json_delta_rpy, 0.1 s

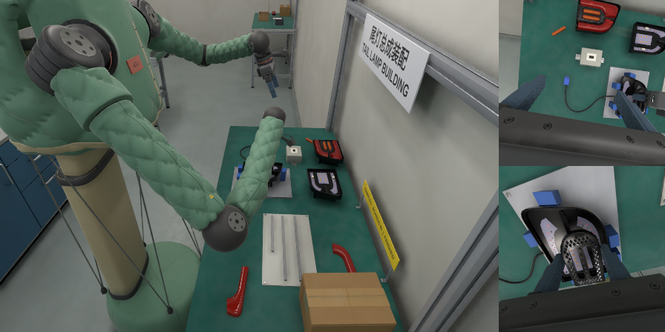R 556 73 910, -14 1 -99, -7 -100 0, 58. L 595 338 1122, 36 -4 -93, -10 -99 0, 110. Base. Camera 538 -925 1616, -4 81 -58, 100 4 0

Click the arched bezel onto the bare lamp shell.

{"right": {"position": {"x": -3.9, "y": 2.9, "z": -5.5}, "rotation": {"roll": 0.2, "pitch": 0.0, "yaw": 0.7}, "grip": 0.43}}
